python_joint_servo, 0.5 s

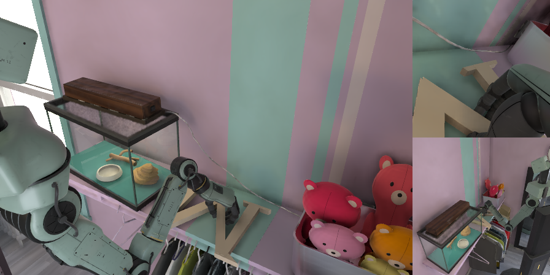R joints -41 20 115 -29 -105 42, 548 296 36, 3 8 -100, 97 -26 1, 24, tips 21 33 149, 27 77 150, 5 77 149, -17 76 145. Torso joints 840. Camera 270 -574 864, 21 85 -49, 97 -25 0
arm.servo_j([-0.711, 0.343, 2.000, -0.500, -1.835, 0.742])
arm.gripper.move(0.024)
arm.move_thumb(0.021, 0.033, 0.149)
arm.move_index(0.027, 0.077, 0.150)
arm.move_middle(0.005, 0.077, 0.149)
arm.move_ring(-0.017, 0.076, 0.145)
torso.move(0.840)

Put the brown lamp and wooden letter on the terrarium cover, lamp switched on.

arm.servo_j([-0.690, 0.332, 2.070, -0.460, -1.868, 0.665])
arm.gripper.move(0.010)
arm.move_thumb(0.022, 0.070, 0.134)
arm.move_index(0.027, 0.057, 0.143)
arm.move_middle(0.005, 0.067, 0.146)
arm.move_ring(-0.016, 0.073, 0.144)
